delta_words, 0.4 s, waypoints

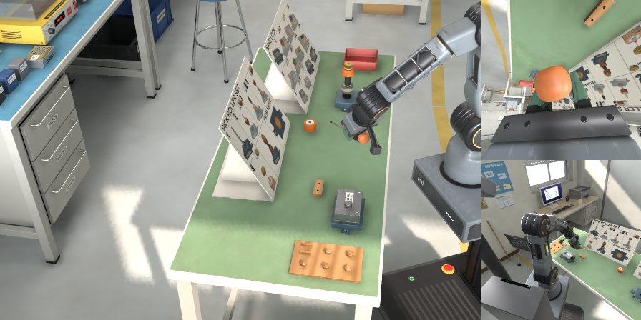R 271 1106 1531, -15 85 50, -89 10 -44, 33. Base. Camera 2142, -3 61 79, 100 5 0

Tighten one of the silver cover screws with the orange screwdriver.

R right 20 down 10 near 30 tipnear 22 cw 14 tipright 14 close 13 B500500500
